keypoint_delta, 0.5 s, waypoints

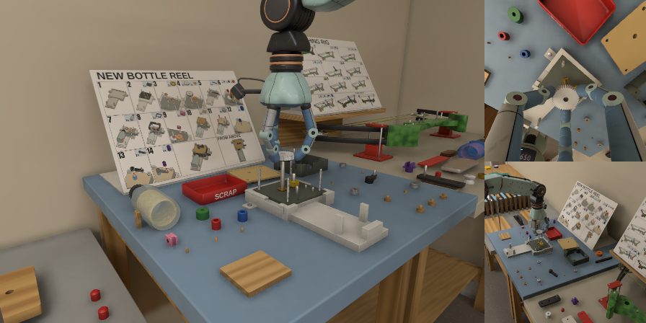R 78 139 577, -1 100 0, 67 0 74, 37, tips 0 -26 147, 24 14 147, -22 14 146. Base. Camera 243, 0 26 97, 100 1 0

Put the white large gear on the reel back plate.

R499512500512500511492500489t500504499i496496499m504498499
